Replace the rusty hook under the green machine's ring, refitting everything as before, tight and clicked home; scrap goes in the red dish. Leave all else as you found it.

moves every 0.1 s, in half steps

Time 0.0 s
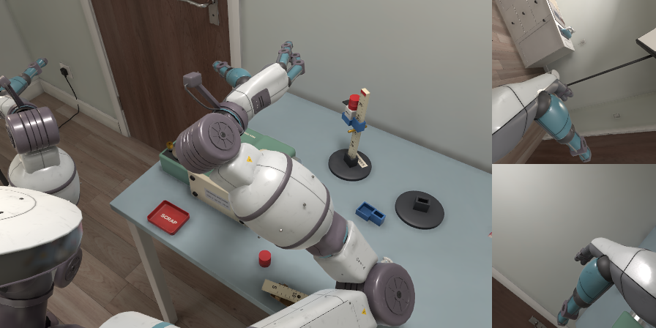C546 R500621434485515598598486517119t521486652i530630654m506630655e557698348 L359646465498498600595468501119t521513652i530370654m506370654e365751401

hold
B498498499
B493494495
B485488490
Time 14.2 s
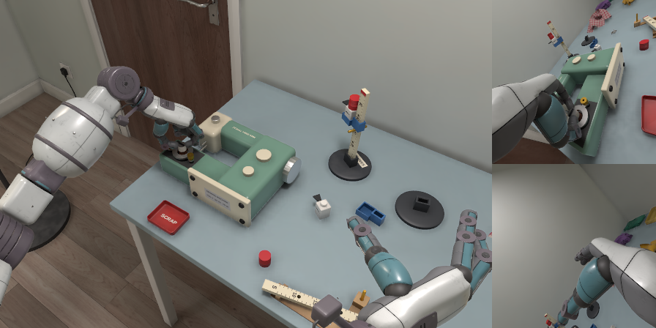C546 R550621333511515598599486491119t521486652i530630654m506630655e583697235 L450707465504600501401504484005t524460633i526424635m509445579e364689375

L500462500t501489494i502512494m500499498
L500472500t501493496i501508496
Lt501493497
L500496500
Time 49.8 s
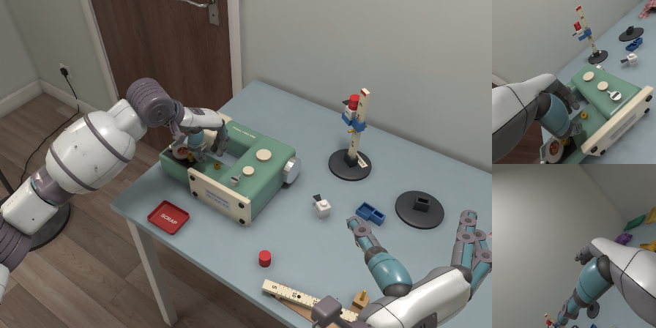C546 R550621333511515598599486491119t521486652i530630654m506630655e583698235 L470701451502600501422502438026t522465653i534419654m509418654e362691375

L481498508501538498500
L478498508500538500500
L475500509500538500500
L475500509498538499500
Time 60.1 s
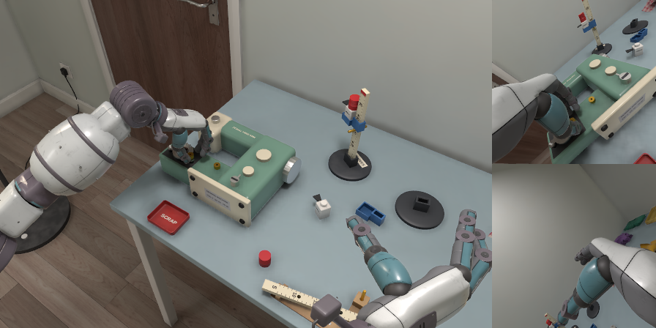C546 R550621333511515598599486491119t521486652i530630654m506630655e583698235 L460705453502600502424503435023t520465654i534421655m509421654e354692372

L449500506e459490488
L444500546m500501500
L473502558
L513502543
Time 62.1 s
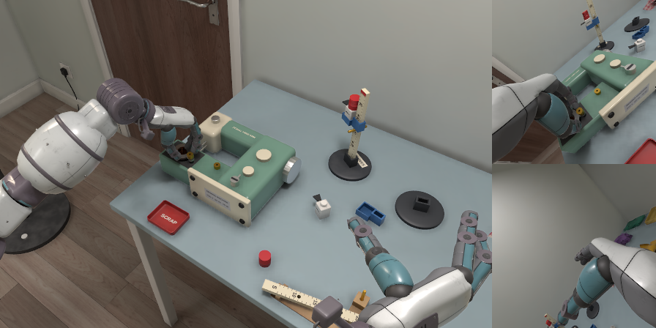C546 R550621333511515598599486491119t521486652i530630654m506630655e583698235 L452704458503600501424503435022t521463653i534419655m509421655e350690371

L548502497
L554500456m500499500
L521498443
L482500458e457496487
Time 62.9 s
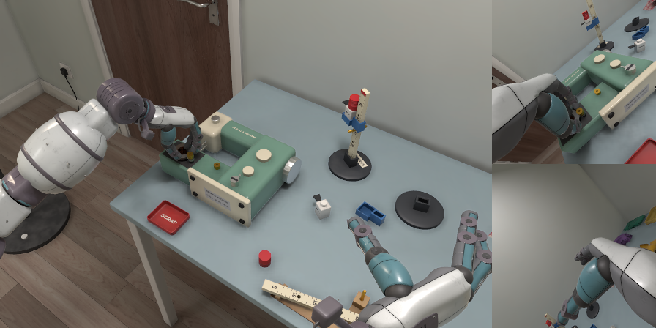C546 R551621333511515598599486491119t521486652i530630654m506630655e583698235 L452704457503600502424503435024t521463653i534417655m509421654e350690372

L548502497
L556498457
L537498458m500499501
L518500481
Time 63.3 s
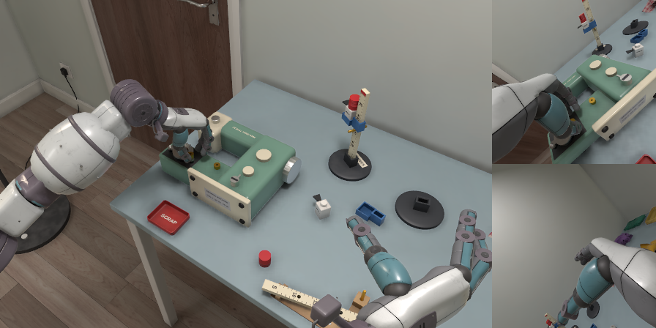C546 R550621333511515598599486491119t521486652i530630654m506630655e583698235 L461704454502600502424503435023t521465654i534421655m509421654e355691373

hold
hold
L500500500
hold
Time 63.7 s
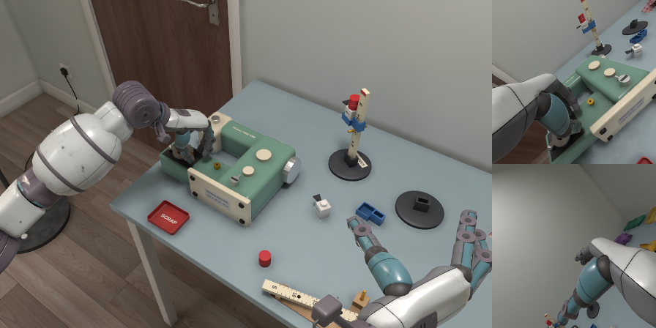C546 R550621333511515598599486491119t521486652i530630654m506630655e583698235 L461704454502600502424503435021t521463653i534421655m509421655e355691373

L497500500
L482500507
L470500512
L471500511
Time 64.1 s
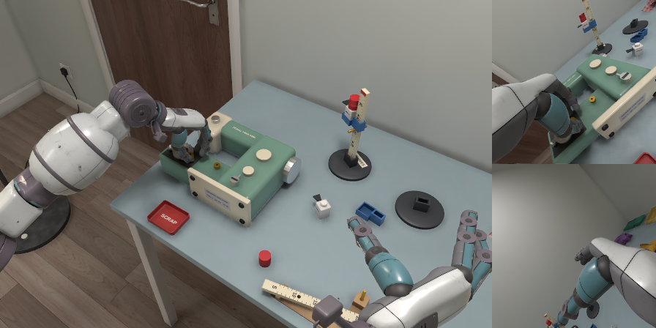C546 R551621333511515598599486491119t521486652i530630654m506630655e583698235 L459704455502600502424503435021t522463654i534421655m509421655e354691372

L482500507
hold
hold
L500500500
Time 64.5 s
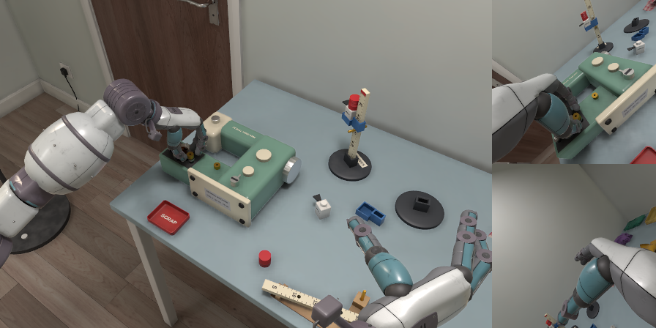C546 R551621333511515598599486491119t521486652i530630654m506630655e583698235 L456704456502600502424503435021t522463653i534421655m509421655e352691372

hold
hold
hold
L502500501500514500500
L503500500500526500500e506496502
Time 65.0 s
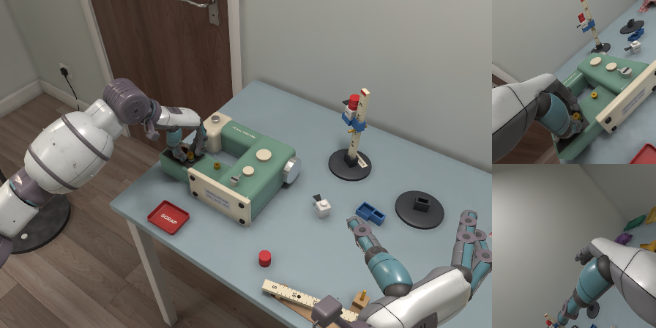C546 R550621333511515598599486491119t521486652i530630654m506630655e583698235 L456704456502600502420503440021t522463653i534421655m509421655e353691372

L502502501500532500500
L500502500500532500500
L500502500500520500500
L500500500500508500500
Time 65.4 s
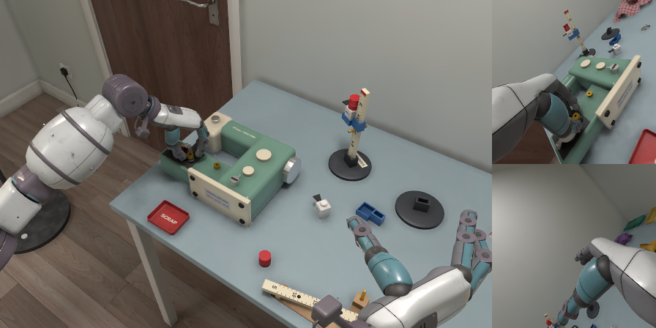C546 R550621333511515598599486491119t521486652i530630654m506630655e583698235 L456705456502600501411503455021t522463653i534421655m509421655e355690373

hold
Lt500497500i500502500m500502500
Lt500494500i500505500m500506500
hold
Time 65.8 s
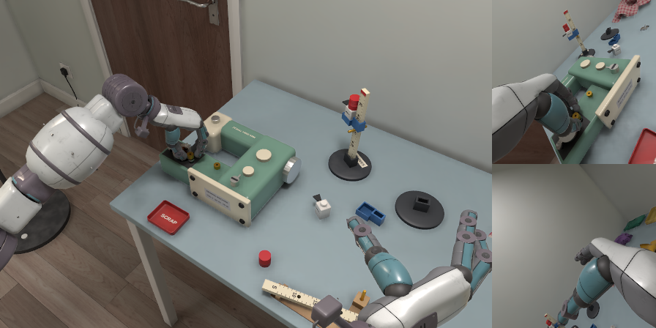C546 R550621333511515598599486491119t521486652i530630654m506630655e583698235 L456705456502600501411503455015t522460654i534424655m509424655e355690373

Lt500495500i500505500m500506500
Lt500500499i500505500m500506500
Li500501500m500506500
Lm500506499
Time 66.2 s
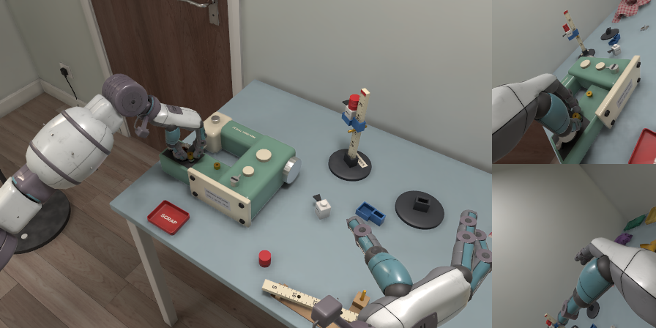C546 R550621333511515598599486491119t521486652i530630654m506630655e583698235 L456705456502600501411503455010t522460653i534427655m509432655e355690373

Lt500494499i499504499m500502499
Lt501485496i499508498m500504497
Lt502481494i498510497m499506496
hold
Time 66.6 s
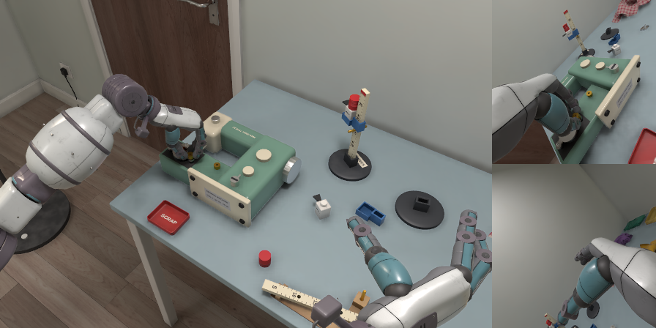C546 R550621333511515598599486491119t521486652i530630654m506630655e583698235 L456705456502600501411503455006t521458653i534428655m509433654e355690373

Lt502483495i498510497
Lt502481494i498511496m500505498
Lt503479493i498513495m500505498
Lt503476492i497514495m500505498
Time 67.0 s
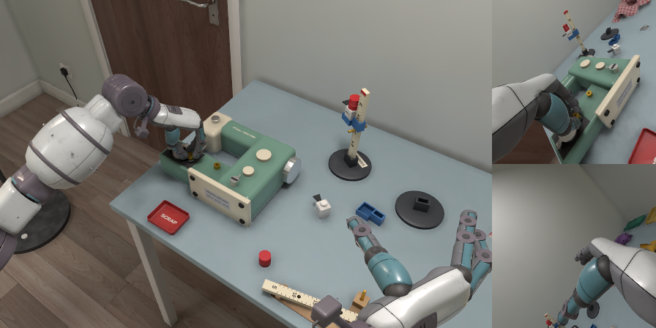C546 R550621333511515598599486491119t521486652i530630654m506630655e583698235 L456705456502600501411503455004t521457653i534429655m508436652e355690373

hold
Li497514495
L502500501500498500500m500504498
L502500501500486500500
L502500501500472500500
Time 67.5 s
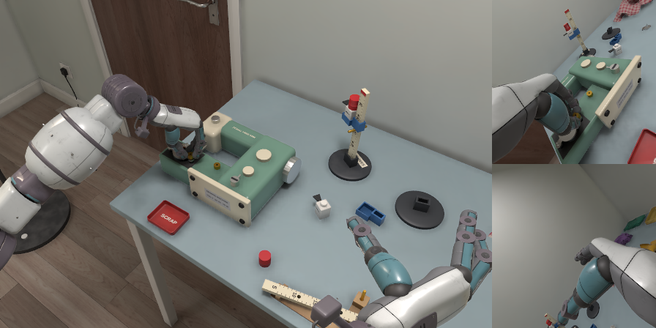C546 R550621333511515598599486491119t521486652i530630654m506630655e583698235 L456705456502600501411503454003t521456653i534428655m509437652e354690373

L500500500500460500500
L500500500500452500500
L499500502500448500500t506477492i497514494e487496497
L500500503500450500500
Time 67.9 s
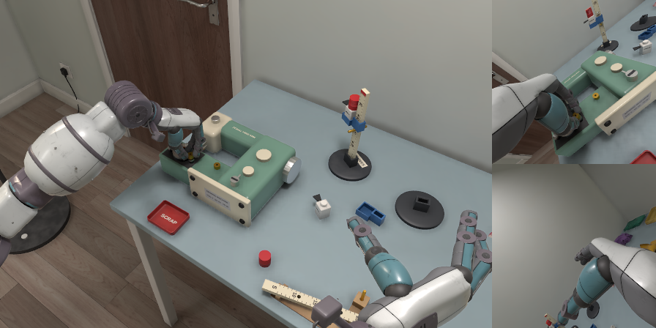C546 R550621333511515598599486491119t521486652i530630654m506630655e583698235 L456705456502600501432502427003t518455652i535429655m509435653e352690372

L500498503502460501500
L499496502502472501500t510478492
L499494502500484500500
L500494503t510476492i495516494m500504499
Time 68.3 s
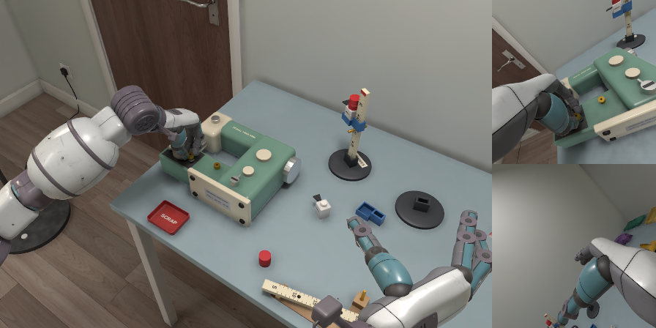C546 R550621333511515598599486491119t521486652i530630654m506630655e583698235 L456704456502600502448503415000t517454652i535430655m509438652e352690372

Lt505482494i497511497m499505498
Lt502486495
Lt502485494i498508497
Lm500506497
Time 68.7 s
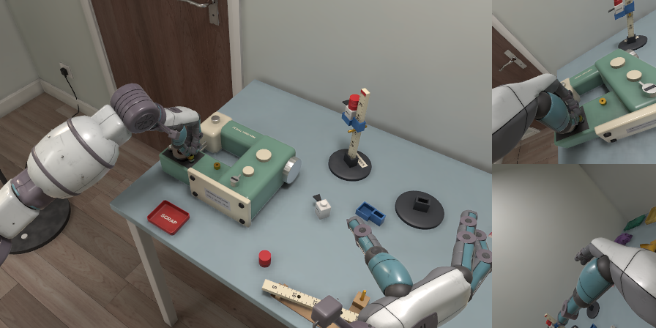C546 R550621333511515598599486491119t521486652i530630654m506630655e583698235 L456703456502600502449503414000t522448651i533435653m508438652e352690372

L500500500
hold
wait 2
L499502502
Lt502490496i499504498m499502498
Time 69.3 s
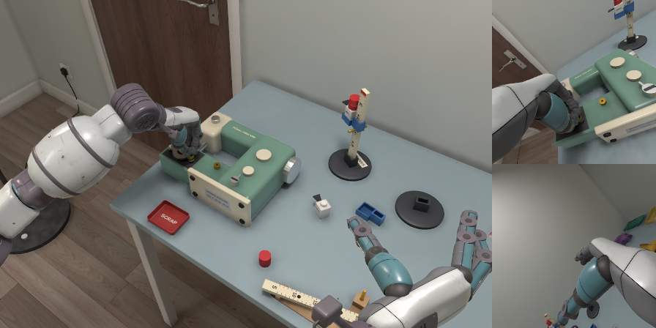C546 R550621333511515598599486491119t521486652i530630654m506630655e583698235 L456703456502600502449503414000t521448651i533435653m509438652e352690372

Lt501502500i500495500m500492501
Lt500514502i501488501m500485502
Lt500516502i501487501m501484502
Lt499514502i501490501m501490501
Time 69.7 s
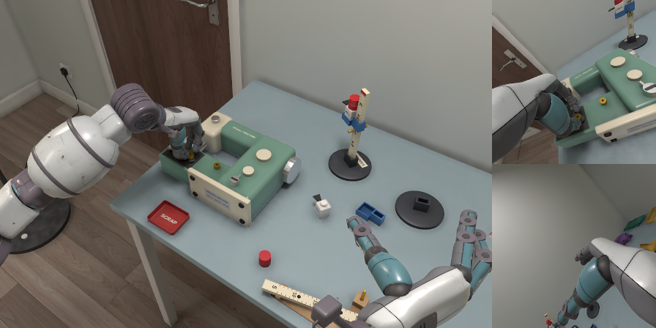C546 R550621333511515598599486491119t521486652i530630654m506630655e583698235 L456703456502600502449502414016t522460652i534423654m509423654e352690372

hold
Lt500502501
hold
Lt500499500
hold
L500502500500504500500
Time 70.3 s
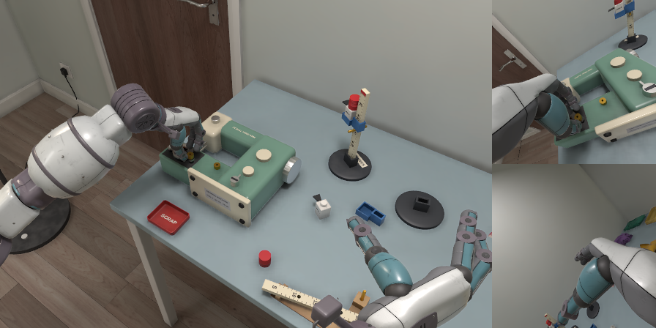C546 R550621333511515598599486491119t521486652i530630654m506630655e583698235 L456703456502600502449502414022t521463653i534421654m509421654e352690372

L500504500500510500500
L500506500500518500500
L500504500501526498500
L500504500501532498500
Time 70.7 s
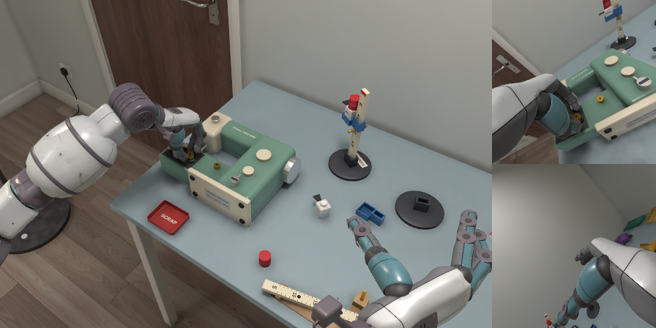C546 R550621333511515598599486491119t521486652i530630654m506630655e583698235 L456704456502600502442503419021t521463653i534421654m509421654e352690372

L500504500500532500500
L502502501500526500500
L502502501500518500500
hold
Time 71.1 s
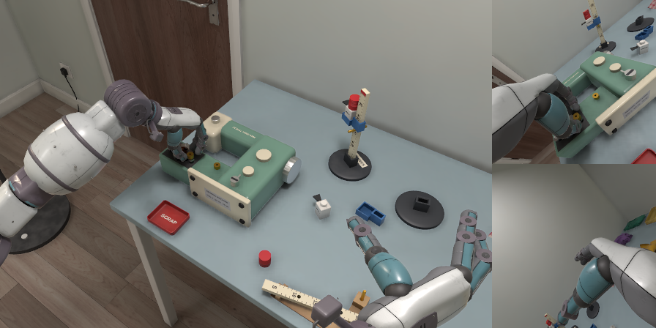C546 R550621333511515598599486491119t521486652i530630654m506630655e583698235 L456704456502600502426503433021t521463653i534421654m509421654e352690372

L500500500500504500500
hold
hold
hold
L495502519
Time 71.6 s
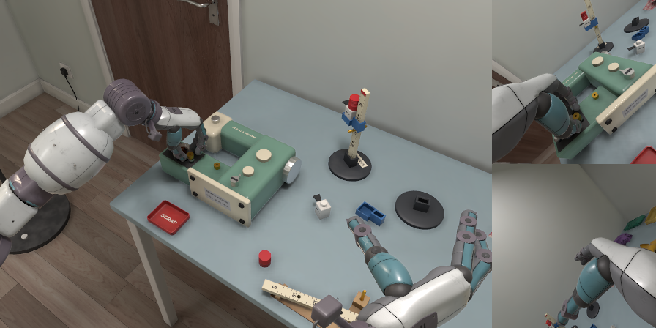C546 R550621333511515598599486491119t521486652i530630654m506630655e583698235 L456704456502600502424503435021t521463653i534421654m509421654e352690372

L497502530500498500500
L520502500
L540500458
L523498442e478502493
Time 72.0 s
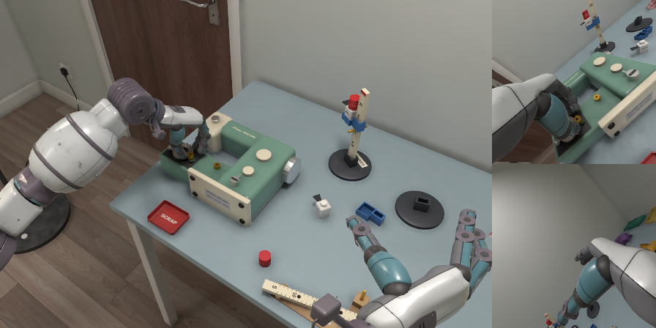C546 R550621334511515598599486491119t521486652i530630654m506630655e583698235 L459705456502600502425503434026t516467653i534421654m509421654e354691373

L487498455t507496500
L449498504t502498500
L444500546
L472502559m498507499
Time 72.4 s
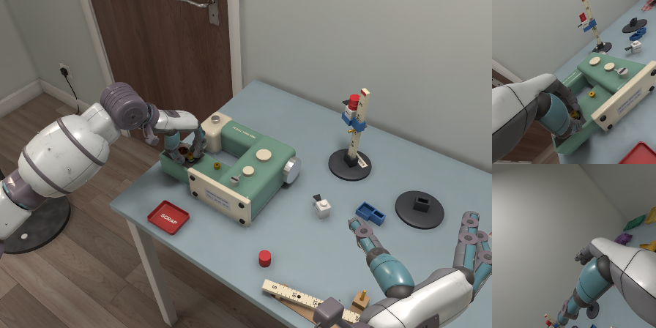C546 R551621333511515598599486491119t521486652i530630654m506630655e583698235 L454704455502600502424503435024t522463653i535418655m510418655e349690371

L513504543i499503500
L545504497i499504500m500501500
L555500459i500501500
L525498464
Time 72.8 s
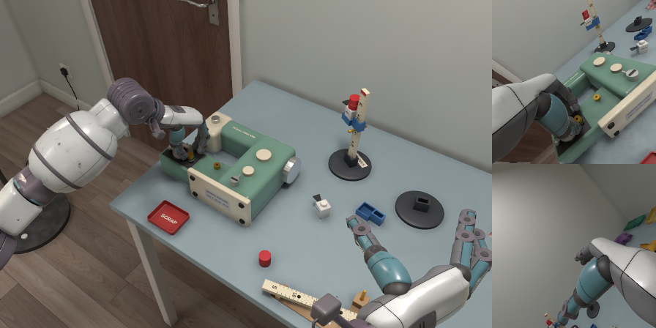C546 R550621333511515598599486491119t521486652i530630654m506630655e583698235 L459705456502600502425503434025t517467654i534421655m509422654e354691373

L493498489m500499500
L475500509
L479502507
L490500503
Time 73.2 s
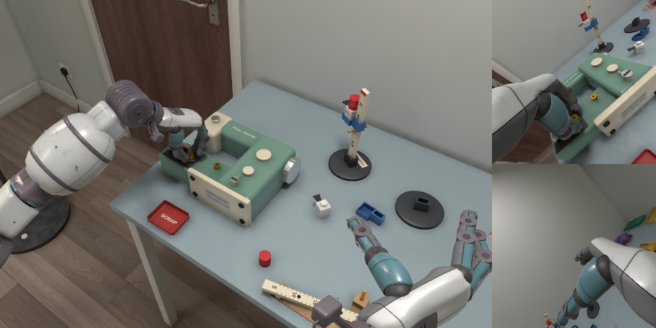C546 R550621333511515598599486491119t521486652i530630654m506630655e583698235 L457704455502600502425503434021t521463653i534421655m509421654e352691372

L497500500
hold
hold
hold
L500500500500514500500
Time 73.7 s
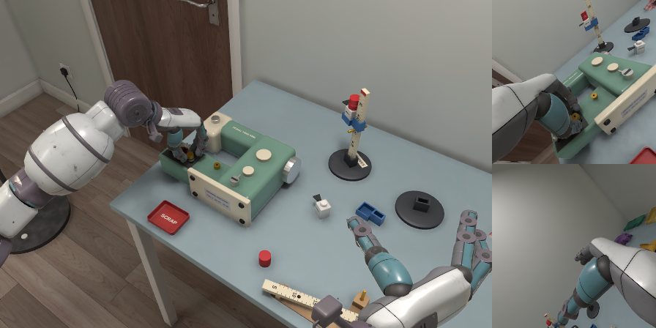C546 R550621333511515598599486491119t521486652i530630654m506630655e583698235 L456704456502600502425503434021t521463653i534421655m509421654e352691372

L500500500500528500500e503492502
L500500500498534499500
L500500500498530499500
L500502500500520500500
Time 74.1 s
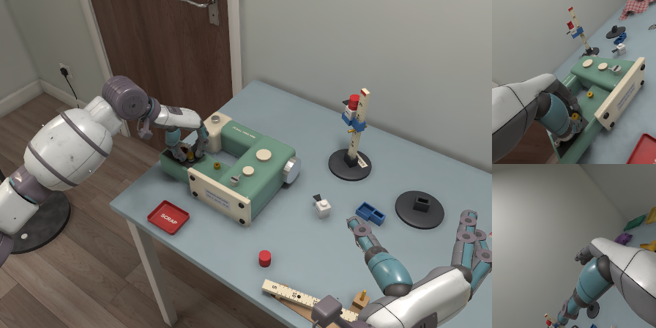C546 R550621333511515598599486491119t521486652i530630654m506630655e583698235 L456704455503600501414503449021t522463653i534421655m509421654e354690373

hold
hold
Lt500498500i500502500m500502500
Lt500495500i500505500m500505500
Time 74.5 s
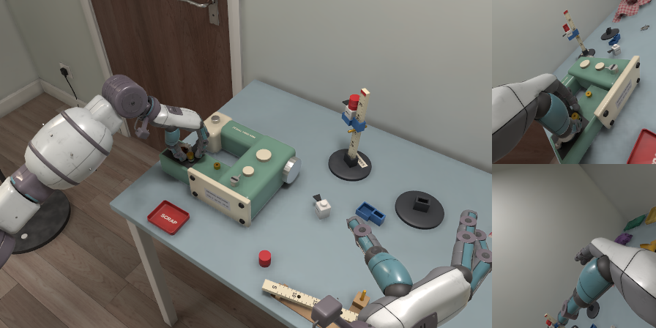C546 R550621333511515598599486491119t521486652i530630654m506630655e583698235 L456705455502600501411503455019t522462653i534422655m509422654e354690373

hold
Lt500495500i500505500m500505500
Lt499500500i500505500m500505500
Lt500501500i500505500m500505500
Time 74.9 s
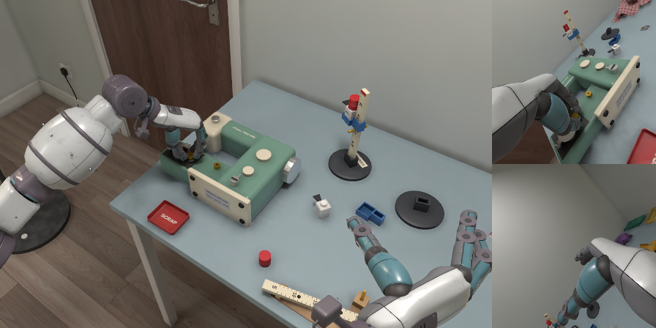C546 R550621333511515598599486491119t521486652i530630654m506630655e583698235 L456705455502600501411503455011t521459654i534428655m509428655e354690373

Lt500499500i500501500m500501500
Lt501489497i499504498m500503498
L500500500t502479494i498507497m499507496
Lt503474491i497511496m499510495
hold
Lt503476491i498512496m499510496
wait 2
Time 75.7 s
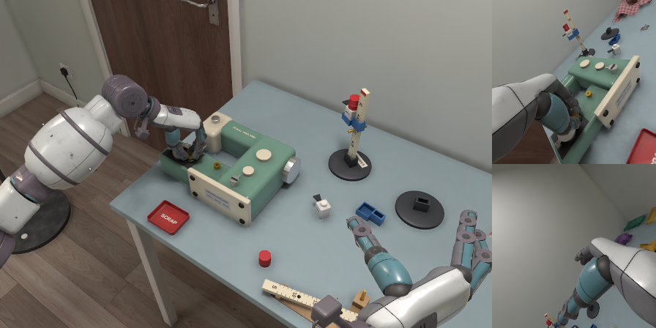C546 R550621333511515598599486491119t521486652i530630654m506630655e583698235 L456705455502600501411503455005t521456653i534430655m508430654e354690373

L502500501500486500500
L502500501500472500500
L502500501500458500500
L502500501500452500500
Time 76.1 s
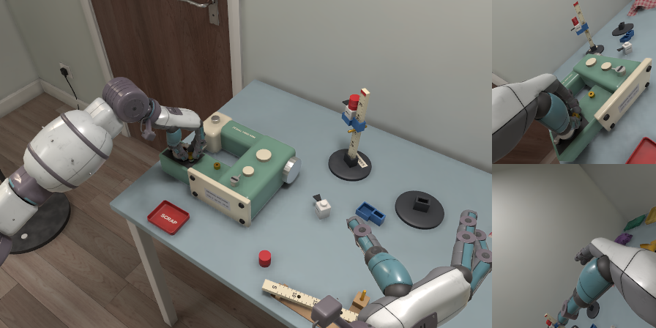C546 R550621333511515598599486491119t521486652i530630654m506630655e583698235 L456705455502600501420502440005t520456653i534430655m508431654e352690372

L502500501501448498500
L503500502501450498500
L503498502502460501500
L500496503502472501500t507476491i497510496m500509495
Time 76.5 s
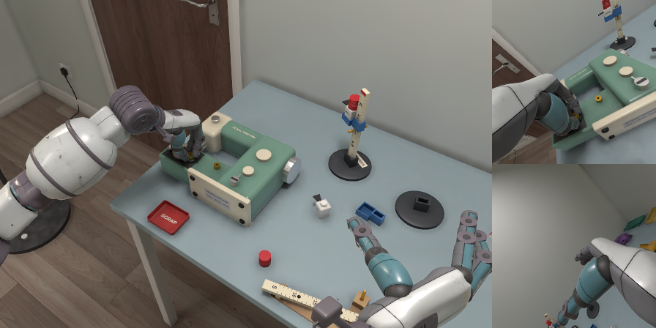C546 R550621333511515598599486491119t521486652i530630654m506630655e583698235 L456704455502600502444503417004t517455653i534432654m508430654e352691372

L500494503502484501500
L500494503
L500494503500498500500t509477491m499511494
Lt504487495i498505498m500508496
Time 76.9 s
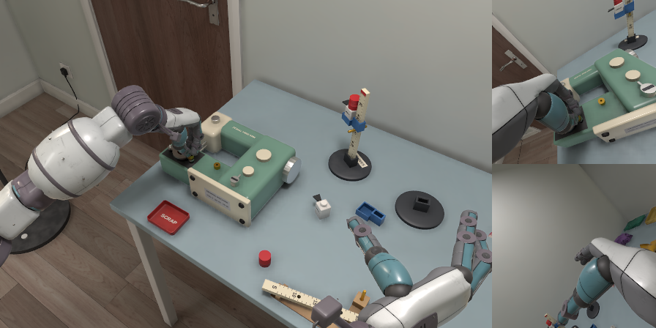C546 R550621333511515598599486491119t521486652i530630654m506630655e583698235 L456703455502600502450503413000t520446650i533435653m508431653e352690372

hold
Lt503486495
hold
L502504501t502493497i499501499m500502498
Lt501507501i500493500m500494500
Lt501516503i501488502m500489502
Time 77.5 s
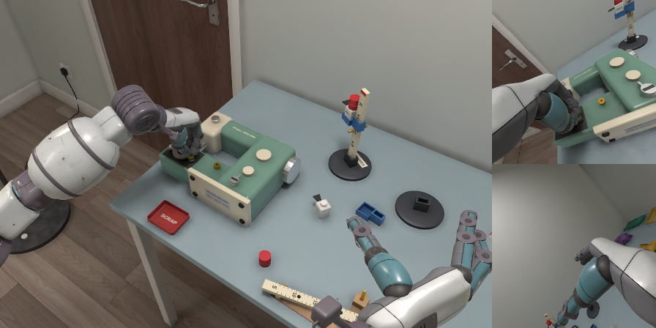C546 R550621333511515598599486491119t521486652i530630654m506630655e583698235 L456703455502600502450503413000t521446650i533434653m509433653e352690372

Lt501518503i501487502m500488502
Lt500518503i501492501
Lt500511502i500497500m500498500
Lt500502500
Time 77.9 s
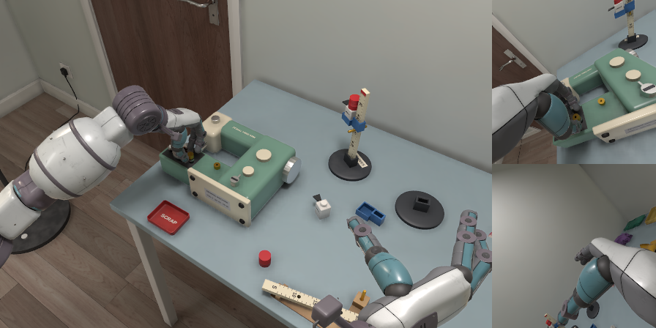C546 R550621333511515598599486491119t521486652i530630654m506630655e583698235 L456704456502600502450503413025t521466653i534421654m509421654e353691372

Lt500498500
hold
Lt500498500
L500500500500506500500
L500500500500512500500t500499500
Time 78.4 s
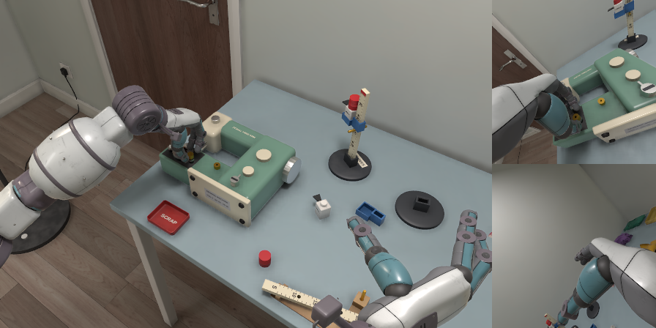C546 R550621333511515598599486491119t521486652i530630654m506630655e583698235 L456703456502600502450503414022t521464653i534421654m509421654e353690372

L500502500500520500500
L500504500500528500500e491494498
L500504500500532500500
L499502502500532497500
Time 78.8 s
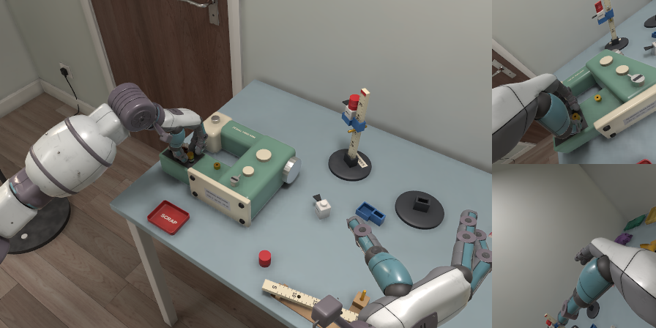C546 R550621333511515598599486491119t521486652i530630654m506630655e583698235 L456704456501600502436503423022t522463653i534421654m509421654e351690372

L500502500500524497500
L500502500500514500500
L500500500500508500500
hold
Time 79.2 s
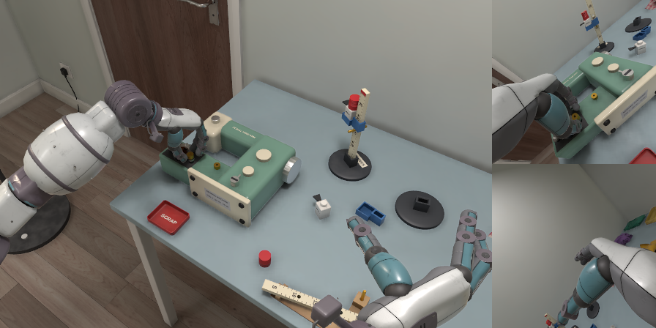C546 R550621333511515598599486491119t521486652i530630654m506630655e583698235 L456704455502600502425503434022t522463653i534421654m509421654e351690372

hold
hold
hold
L496502522
L496502535
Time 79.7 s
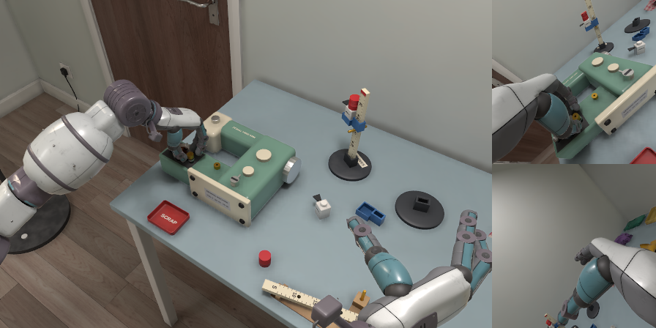C546 R550621333511515598599486491119t521486652i530630654m506630655e583698235 L456704457503600502425503434022t522463653i534421654m509421654e352690372

L520500503
L540500458
L520498442
L486498456t506495499
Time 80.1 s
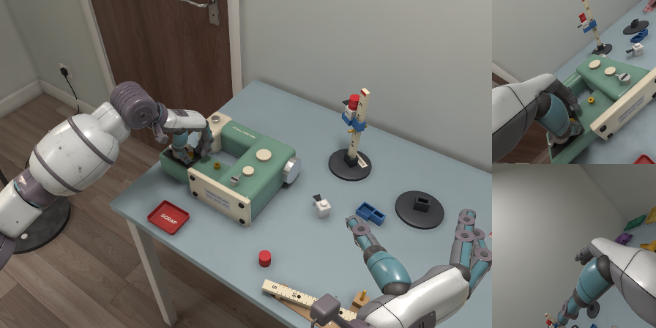C546 R550621333511515598599486491119t521486652i530630654m506630655e583698235 L460705453502600502425503434023t520465653i534421654m509421654e353691372

L451498505t502498499e460490489
L444500546t500499500e481486498
L472504559
L515504542i499503500
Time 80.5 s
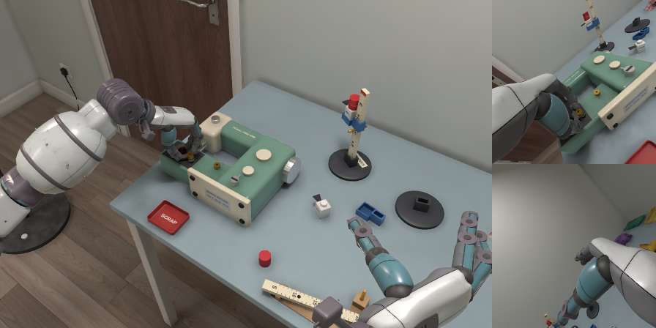C546 R550621333511515598599486491119t521486652i530630654m506630655e583698235 L452704458503600502425504435023t522463653i534418655m509421654e350689372

L549504495
L555498459
L524498463
L491498488t507495500
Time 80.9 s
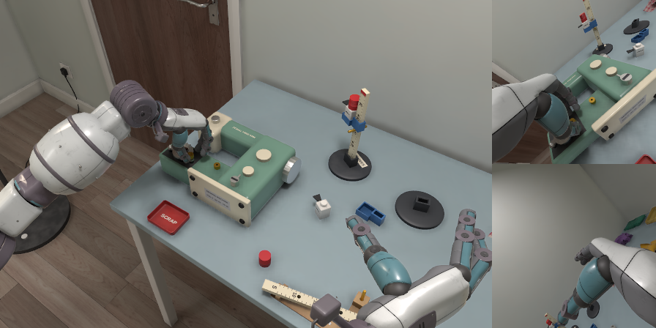C546 R550621333511515598599486491119t521486652i530630654m506630655e583698235 L460704454502600502425503434023t520465654i534421655m509422654e354691373

L475500509
L481502508t501500500
hold
L497500500t499500500
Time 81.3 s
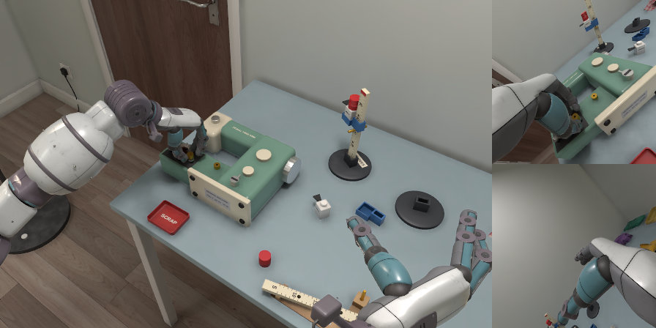C546 R550621333511515598599486491119t521486652i530630654m506630655e583698235 L456704456503600502425503434021t522463653i534421655m509422654e352690372

hold
hold
hold
L500500500500514500500
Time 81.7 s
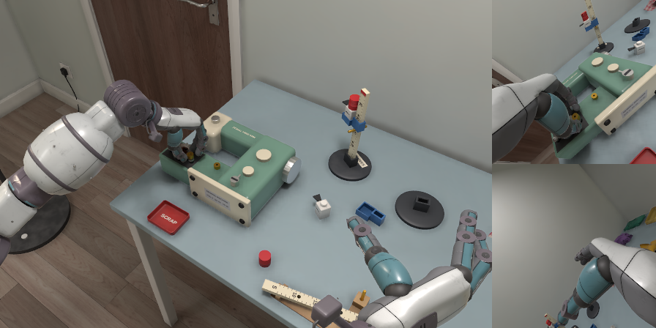C546 R550621333511515598599486491119t521486652i530630654m506630655e583698235 L456704456503600502424503435021t521463654i534421655m509422654e352690372

L500500500500528500500
L500502500500534500500
L500502500500530500500
L502500501500520500500
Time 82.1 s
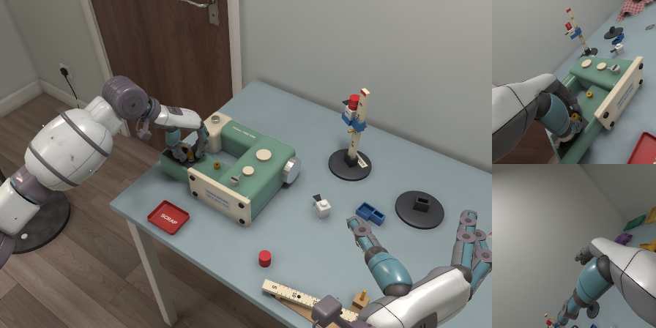C546 R550621333511515598599486491119t521486652i530630654m506630655e583698235 L456705456503600501412503453021t521463654i534421655m509422654e354690373

hold
L500500500
Lt500497500i500503500m500501501
Lt500494500i500506500m500504501
Li500506500m500505500
